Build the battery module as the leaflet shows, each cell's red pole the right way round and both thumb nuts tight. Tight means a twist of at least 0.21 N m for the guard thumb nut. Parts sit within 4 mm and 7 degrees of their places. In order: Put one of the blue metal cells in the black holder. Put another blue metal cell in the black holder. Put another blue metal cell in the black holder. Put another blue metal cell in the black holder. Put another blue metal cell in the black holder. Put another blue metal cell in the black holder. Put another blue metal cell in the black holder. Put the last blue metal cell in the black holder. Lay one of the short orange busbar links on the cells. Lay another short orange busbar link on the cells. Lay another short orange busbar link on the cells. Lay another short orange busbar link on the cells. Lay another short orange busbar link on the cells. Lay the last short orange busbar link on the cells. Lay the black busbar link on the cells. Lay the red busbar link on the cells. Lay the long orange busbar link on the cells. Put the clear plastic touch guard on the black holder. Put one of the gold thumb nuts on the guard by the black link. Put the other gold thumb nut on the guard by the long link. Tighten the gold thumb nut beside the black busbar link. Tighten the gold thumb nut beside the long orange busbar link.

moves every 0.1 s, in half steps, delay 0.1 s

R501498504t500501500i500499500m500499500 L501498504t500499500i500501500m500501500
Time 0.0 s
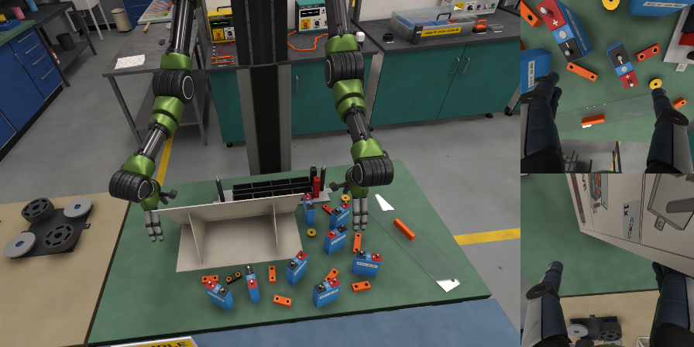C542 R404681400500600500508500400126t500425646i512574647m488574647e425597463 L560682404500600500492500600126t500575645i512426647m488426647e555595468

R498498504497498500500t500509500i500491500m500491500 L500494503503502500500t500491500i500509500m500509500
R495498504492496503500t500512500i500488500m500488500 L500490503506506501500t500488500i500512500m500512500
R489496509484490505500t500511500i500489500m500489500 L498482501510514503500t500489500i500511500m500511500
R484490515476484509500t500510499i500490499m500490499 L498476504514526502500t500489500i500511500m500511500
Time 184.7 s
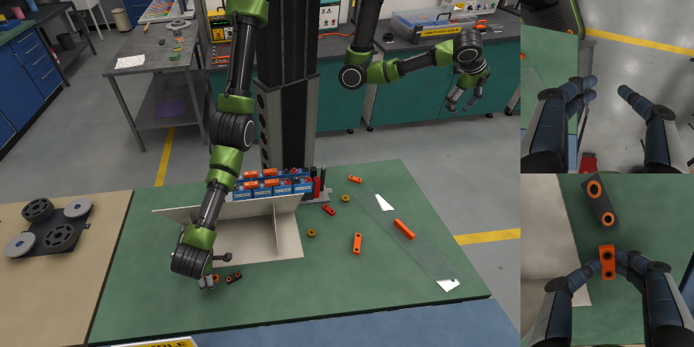C542 R446703360500600500514500401014t500485644i512517646m488516647e474609416 L666646483500600500598500518029t500524645i512478646m488478646e579622519

R523422477497456502500
R526434482497450502500
R527444486496448501500
R528452493496446501500
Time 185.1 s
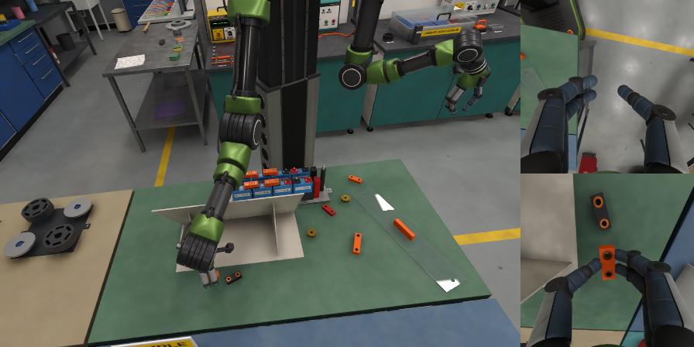C542 R450693356499600498537498407014t500485644i512517646m488516647e479613421 L666646484500600500598500518029t500524645i512478646m488478646e579622519

R531454501496446501500
R533448507494446502500
R537442512494446502500
R542434515497446502500
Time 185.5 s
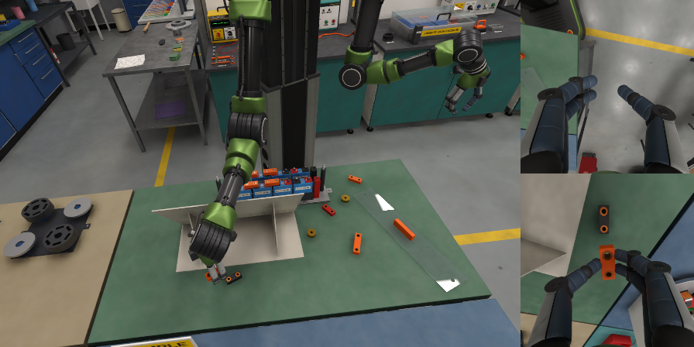C542 R454685356500600495562496421014t500485644i512517646m488516647e483616429 L666646484500600500598500518029t500524645i512478646m488478646e579622519

R546428517498446504500
R549426520498446504500
R550424522501446504500
R551424526501444504500
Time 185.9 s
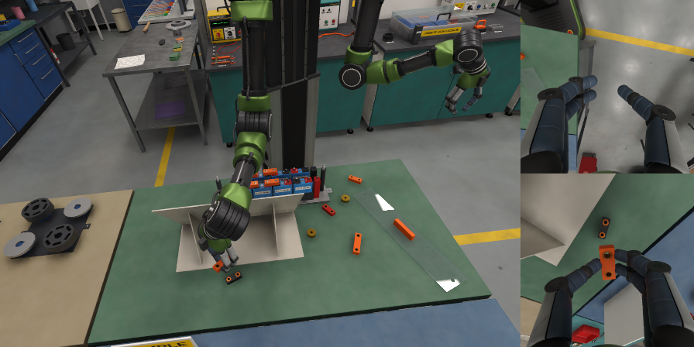C542 R462674358500600494581497442014t500485644i512517646m488516647e487619437 L666646484500600500598500518029t500524645i512478646m488478646e579622519

R552424528501444504500
R553424532500444503500
R554422536500446503500
R555418538500446503500
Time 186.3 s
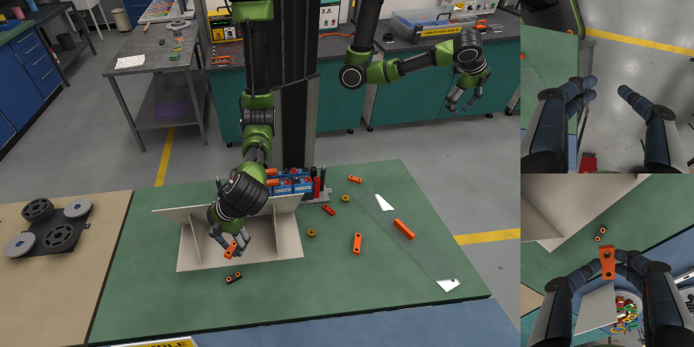C542 R470663362499600494595499468014t500485644i512517646m488516647e489621446 L666646484500600500598500518029t500524645i512478646m488478646e579622519

R556416540501446504500
R558416541502446503500
R556418542504446505500
R556422545504446505500
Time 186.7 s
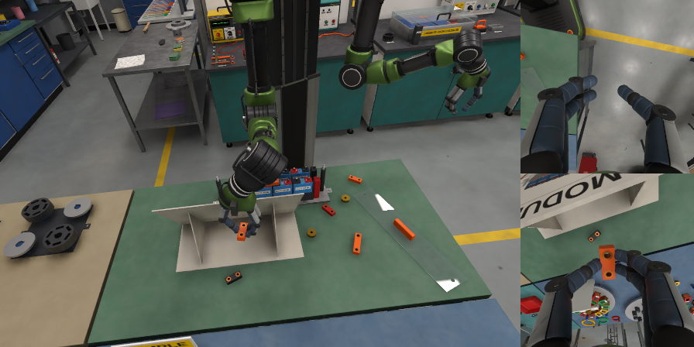C542 R479650368499600494600501496014t500485644i512517646m488516647e491622452 L666646484500600500598500518029t500524645i512478646m488478646e579622519

R554426549504444505500
R554432556502444503500t500513495i500487495
R552440563503444500500
R552452573503446500500
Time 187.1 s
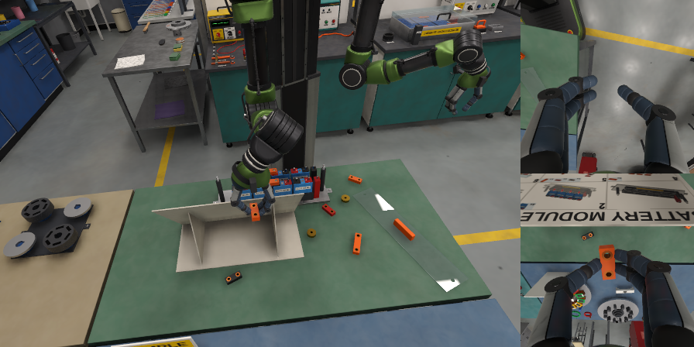C542 R487639376498600495597503526014t500485645i512516646m488516646e490623459 L666646484500600500598500518029t500524645i512478646m488478646e579622519

R551464582503446500500
R551478587504446502500
R549492591504446502500
R547508595504446502500
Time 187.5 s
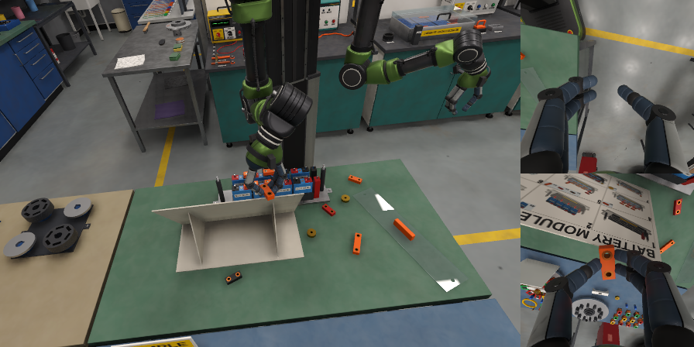C542 R495635388498600496585504552014t500485645i512516646m488516646e487622471 L666646484500600500598500518029t500524645i512478646m488478646e579622519

R545522597504446502500
R541536595503446500500
R537546596503446500500
R536554594502446499500
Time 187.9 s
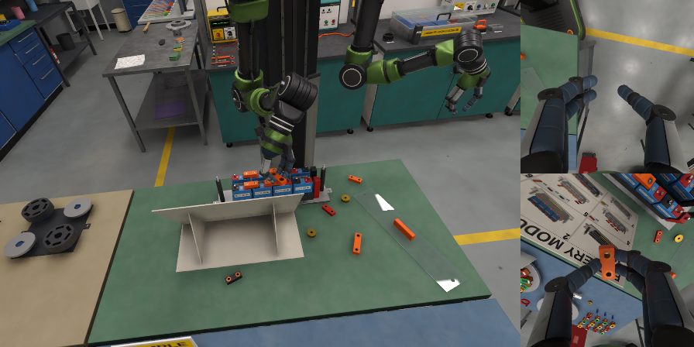C542 R502640403498600497567504574014t500485645i512516646m488516646e476618486 L666646484500600500598500518029t500524645i512478646m488478646e579622519

R533556594500446497500
R532558592502444499500
R529558592503444498500
R526556591504444499500
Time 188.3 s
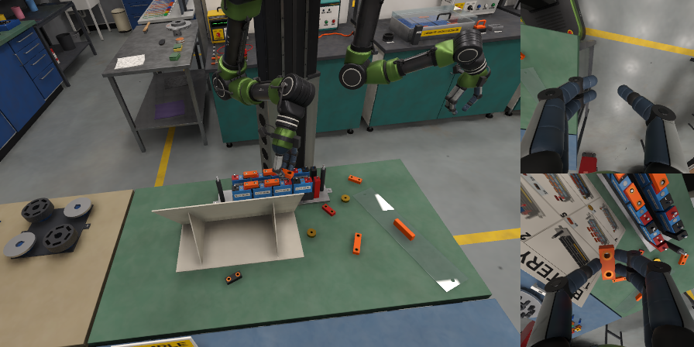C542 R508648416498600497543503590014t500485645i512516646m488516646e458611495 L666646484500600500598500518029t500524645i512478646m488478646e579622519

R526556591504446499500
R525560590503446498500
R522566587502446496500
R519578582502448496500
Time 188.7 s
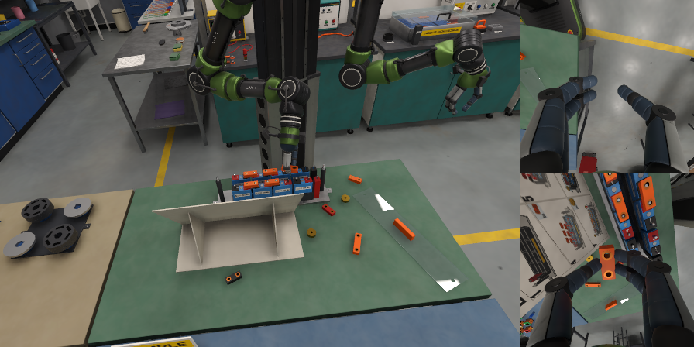C542 R512657430499600498516502599014t500485645i512516646m488516646e439603489 L666646484500600500598500518029t500524645i512478646m488478646e579622519

R515588574503452498500
R512590557503462498500
R508582539503472500500
R506562523
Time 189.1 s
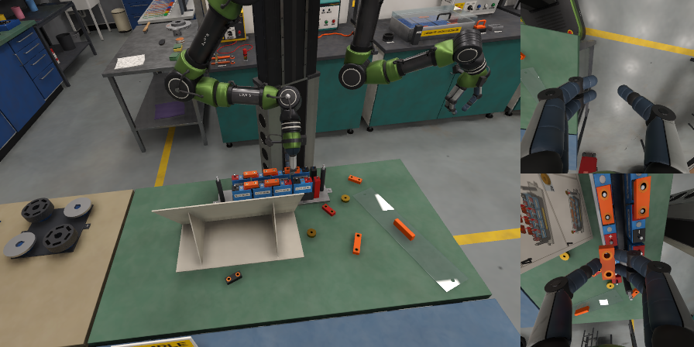C542 R514671440500600499493501600014t500485645i512516646m488516646e429600472 L666646484500600500598500518029t500524645i512478646m488478646e579622519

R504540512
R502520506
hold
hold
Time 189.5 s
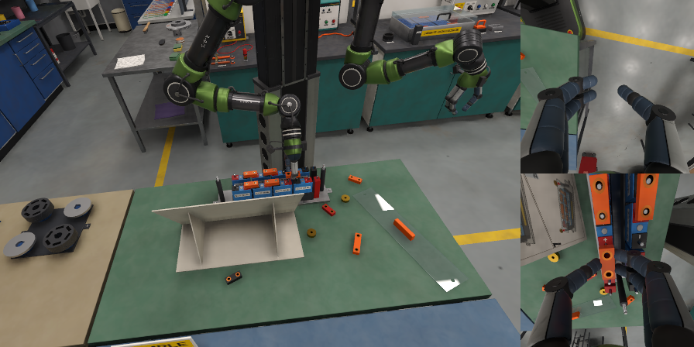C542 R514676441500600500490500600014t500485645i512516646m488516646e430600469 L666646484500600500598500518029t500524645i512478646m488478646e579622519

hold
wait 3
R500500500
hold
Rt500512496m500486494
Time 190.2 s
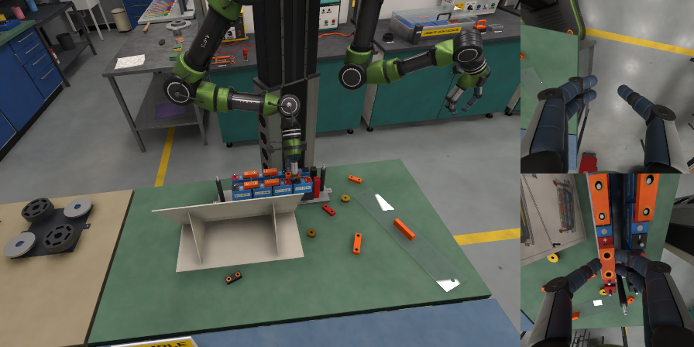C542 R514676441500600500490500600014t500485645i512516646m488516646e430600470 L666646484500600500598500518029t500524645i512478646m488478646e579622519

hold
hold
R498502501502500499500
R499506498502498499500
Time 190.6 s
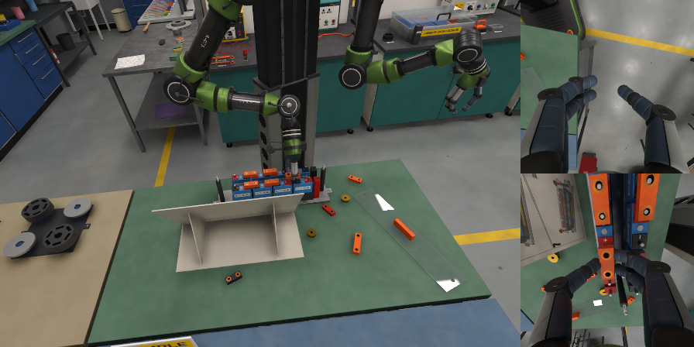C542 R514676441500600500490500600015t500484645i512516646m488515646e430600470 L666646484500600500598500518029t500524645i512478646m488478646e579622519

R499510498504498499500
R499512498504496499500
R499512498
R497512500503498500500
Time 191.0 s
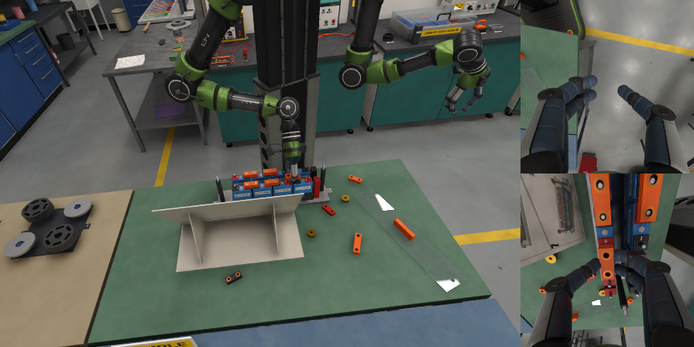C542 R514678441500600502489498599015t500483645i512516646m488515646e430600474 L666646484500600500598500518029t500524645i512478646m488478646e579622519

R500512500
R500512500
R500512500
R498514501
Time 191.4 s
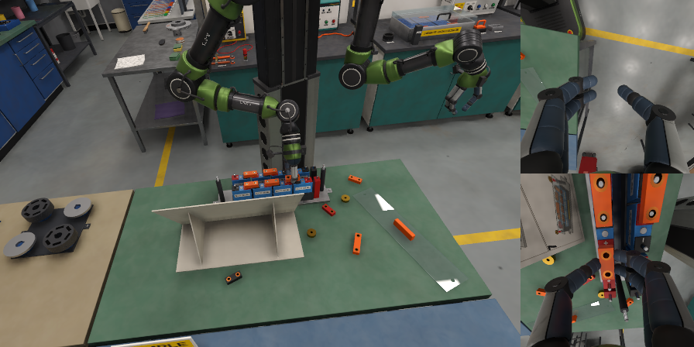C542 R514680441500600503488497599015t500483645i512516646m488515646e431601475 L666646484500600500598500518029t500524645i512478646m488478646e579622519

R498514501
R501514502t500514495m500488495
R501510502
hold
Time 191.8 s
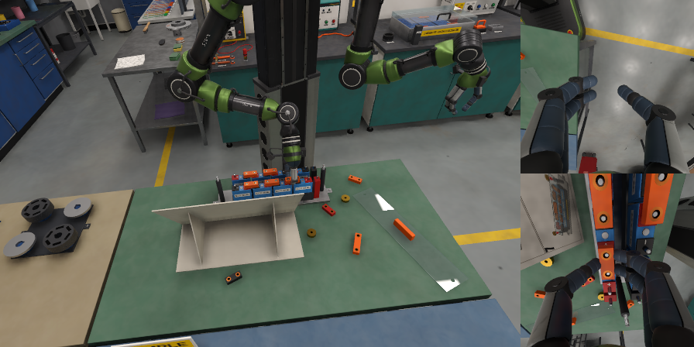C542 R514682441500600503488497599015t500484645i512516646m488515646e432601475 L666646484500600500598500518029t500524645i512478646m488478646e579622519

hold
hold
Rt500507498i500494498m500494498
Rt500499500i500499500m500499500
R498500501t500498500i500501500m500501500
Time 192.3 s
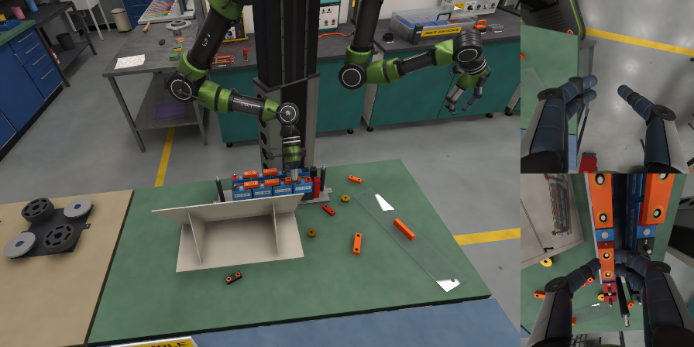C542 R514682441500600503488497599015t500483645i512516646m488516646e431601475 L666646484500600500598500518029t500524645i512478646m488478646e579622519

R498498501t500497500i500503500m500502500
R498490501t500497500i500504500m500504500
R500480500t500501500i500501500m500501500
R510456503500504500500t500494500i500505500m500506500
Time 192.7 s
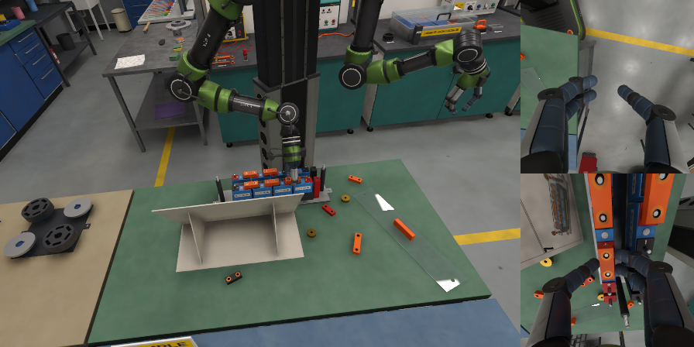C542 R514681441500600503488497599022t500480645i512519646m488518646e431601475 L666646484500600500598500518029t500524645i512478646m488478646e579622519

R525436506499510498500i500505500m500506500
R552424515499518498500i500505500
R580426521499526498500
R609442529499530498500t500499500
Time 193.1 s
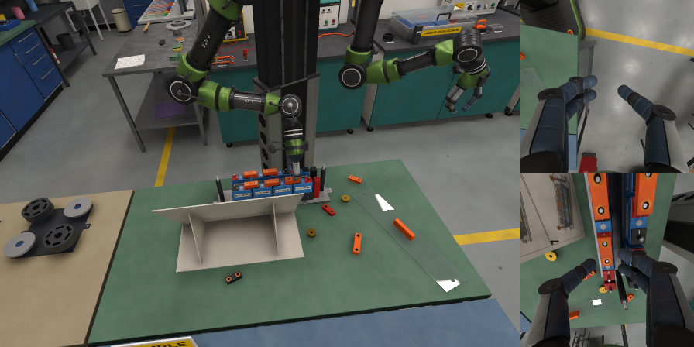C542 R518672442501600502494498600032t500475645i512524646m488524646e434604468 L666646484500600500598500518029t500524645i512478646m488478646e579622519

R628460534500534500500
R639482538500534500500
R646498540500536500500
R645516542500536497500
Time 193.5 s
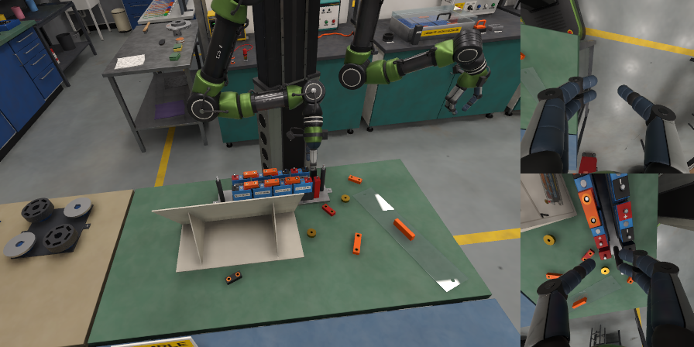C542 R537667446502600501511498599033t500474646i512525646m488525646e455616460 L666646484500600500598500518029t500524645i512478646m488478646e579622519

R642530539499536493500
R635548536499536493500
R626562534498534491500
R609578529501534494500
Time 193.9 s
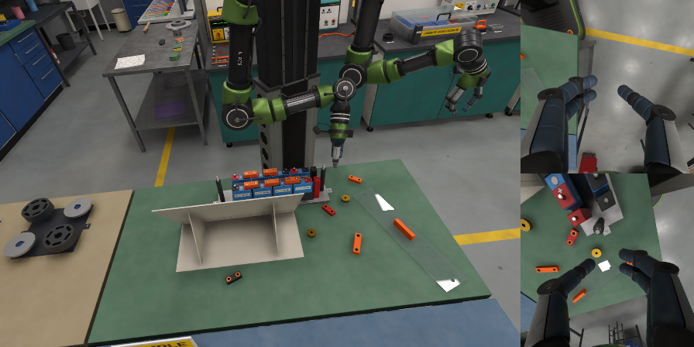C542 R559672452505600500530498595033t500474646i512525646m488525646e478622461 L666646484500600500598500518029t500524645i512478646m488478646e579622519

R590588524502532499500
R564582516501528502500
R540568512501520502500
R521544507
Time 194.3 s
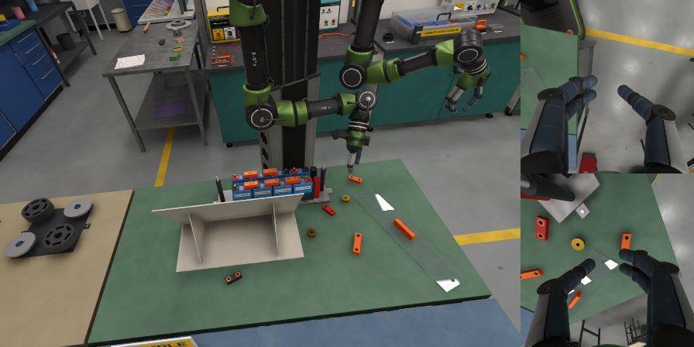C542 R573684455505600499545498589033t500474646i512525646m488525646e493623462 L666646484500600500598500518029t500524645i512478646m488478646e579622519

R508522504500506500500
R501508502
hold
hold
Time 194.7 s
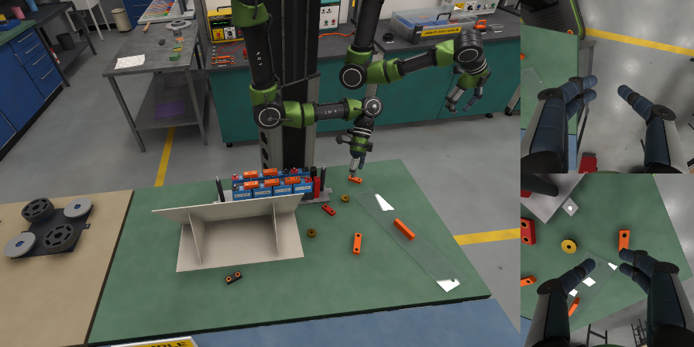C542 R575688456505600499548498587033t500474646i512525646m488525646e496622462 L666646484500600500598500518029t500524645i512478646m488478646e579622519

hold
hold
hold
R496498501
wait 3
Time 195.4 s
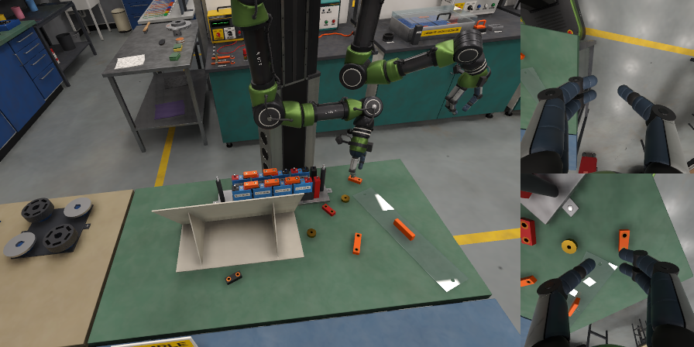C542 R575688456505600499548498587033t500474646i512525646m488525646e495623462 L666646484500600500598500518029t500524645i512478646m488478646e579622519

hold
B498504500
B492513498
B487523495
B485525494
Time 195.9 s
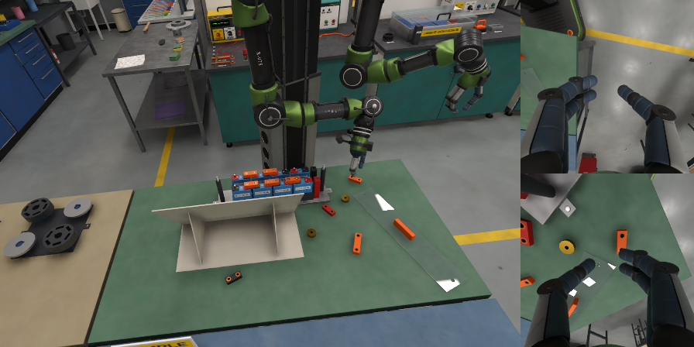C542 R576688459505600500549498587033t500474646i512525646m488525646e498623467 L668645486500600501598500517029t500524645i512478646m488478646e581622523

B490518496
hold
hold
R489502486
